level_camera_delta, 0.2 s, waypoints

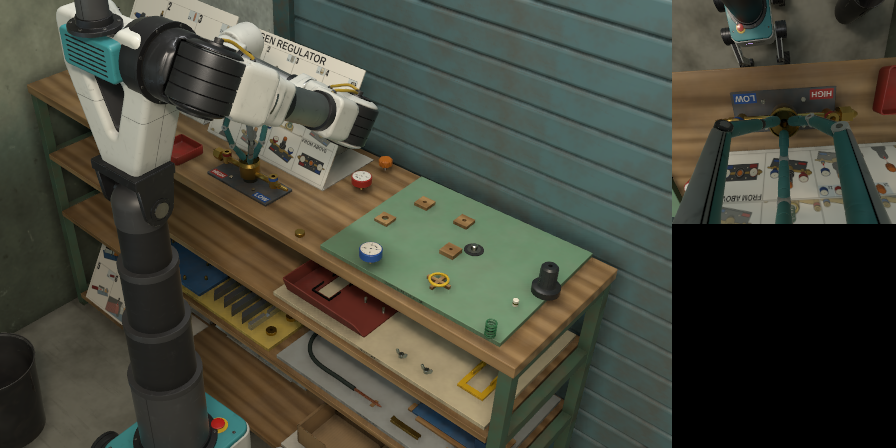R -203 1048 1716, 0 100 0, -24 0 97, 15, tips 0 -14 199, 11 7 199, -12 7 199. Base. Camera 1971, 0 59 81, 100 -1 0

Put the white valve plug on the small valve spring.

R499501500500499500503t500498500i502500500m500500500
